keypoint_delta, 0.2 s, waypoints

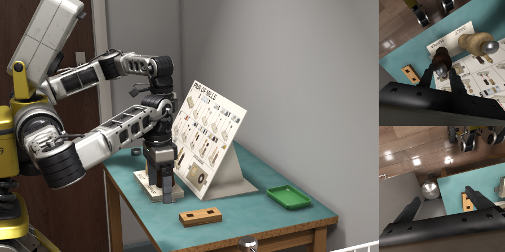R -88 609 1363, 0 100 0, -34 0 94, 110. L -91 582 1694, 0 100 0, 35 0 94, 37. Base. Camera 773, -1 31 95, 100 2 0

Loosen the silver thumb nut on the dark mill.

R500500500 L500501500491499478507499521 B500500500
